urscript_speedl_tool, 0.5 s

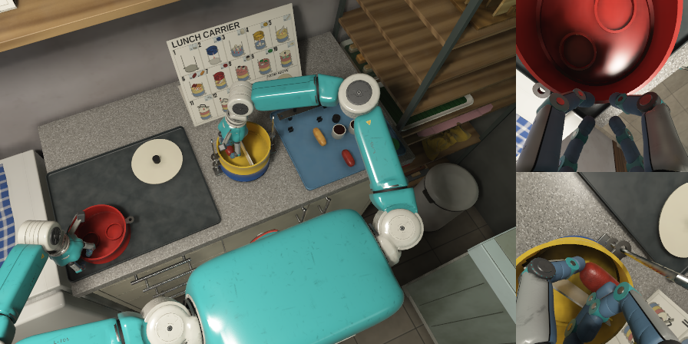R -88 1022 583, -22 97 -10, -42 0 91, 60, tips 0 -33 122, -17 0 79, 0 40 125, 11 0 102. L -488 1073 262, 2 100 2, 92 -2 40, 27, tips 0 20 123, 20 0 123, 0 -21 123, -21 0 123. Base. Camera 1156, 0 90 44, 100 0 0

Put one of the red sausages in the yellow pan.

speedl(in_tool([-0.001, 0.000, 0.007, 0.00, 0.00, 0.00]), a=5) # right
rq_move(163) # right
set_thumb([0.000, 0.000, 0.000]) # right
set_index([0.000, 0.000, 0.000]) # right
set_middle([0.000, 0.000, 0.000]) # right
set_ring([0.000, 0.000, 0.000]) # right
speedl(in_tool([0.000, 0.000, 0.000, 0.00, 0.00, 0.00]), a=5) # left
rq_move(200) # left
set_thumb([0.000, 0.000, 0.000]) # left
set_index([0.000, 0.000, 0.000]) # left
set_middle([0.000, 0.000, 0.000]) # left
set_ring([0.000, 0.000, 0.000]) # left
set_base([0.000, 0.000, 0.000])
